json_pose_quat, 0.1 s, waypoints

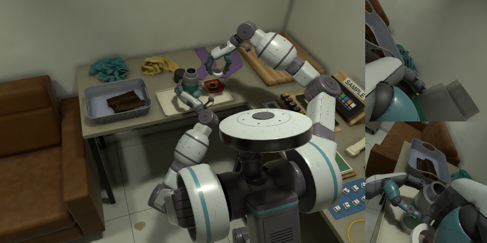R 819 -158 1002, 0 0 -100, 28 96 0, 50, tips 21 23 153, 30 92 155, 6 93 155. L 845 -19 919, 92 -40 0, -40 -92 -2, 78, tips 26 -10 154, 31 -109 155, 6 -109 154. Base. Camera -271 370 1890, 65 -20 -73, -28 -96 2
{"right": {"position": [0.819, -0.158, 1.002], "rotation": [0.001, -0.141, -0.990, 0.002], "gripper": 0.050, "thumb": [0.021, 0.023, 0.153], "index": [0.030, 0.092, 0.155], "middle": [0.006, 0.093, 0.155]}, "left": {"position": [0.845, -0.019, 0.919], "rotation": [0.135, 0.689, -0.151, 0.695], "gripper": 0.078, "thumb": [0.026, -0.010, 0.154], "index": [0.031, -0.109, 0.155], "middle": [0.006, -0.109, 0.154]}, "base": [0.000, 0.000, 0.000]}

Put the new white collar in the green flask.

{"right": {"position": [0.827, -0.134, 1.015], "rotation": [0.001, -0.149, -0.989, 0.001], "gripper": 0.036, "thumb": [0.023, 0.042, 0.150], "index": [0.029, 0.080, 0.153], "middle": [0.006, 0.086, 0.153]}, "left": {"position": [0.847, -0.019, 0.912], "rotation": [0.144, 0.695, -0.145, 0.689], "gripper": 0.064, "thumb": [0.026, -0.060, 0.143], "index": [0.029, -0.076, 0.151], "middle": [0.006, -0.090, 0.152]}}
